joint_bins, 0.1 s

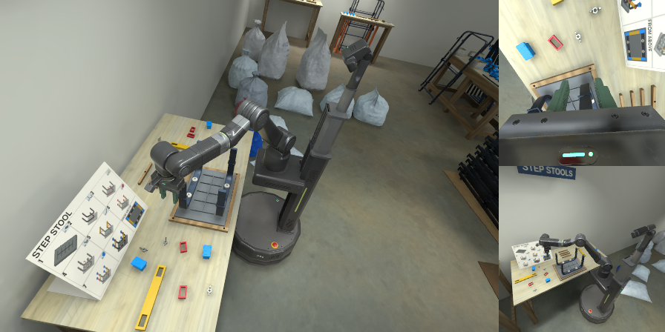R joints -57 56 35 0 90 -20, 488 542 238, 0 -1 -100, 98 -22 0, 42. Torso joints 410. Base. Camera 225 1137 1047, -1 -73 -68, -98 -13 16

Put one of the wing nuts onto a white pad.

126 138 120 129 126 113 97 128 128 128 128
